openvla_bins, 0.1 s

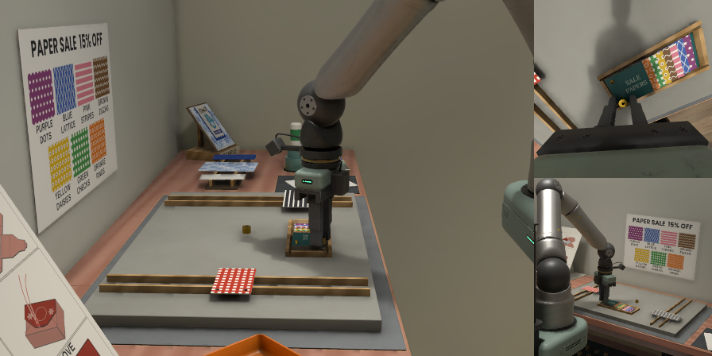R 90 96 1130, 1 97 24, 45 -22 86, 24. Base. Camera 422, -1 -97 -24

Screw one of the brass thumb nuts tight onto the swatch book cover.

128 125 127 128 128 128 69 128 128 128
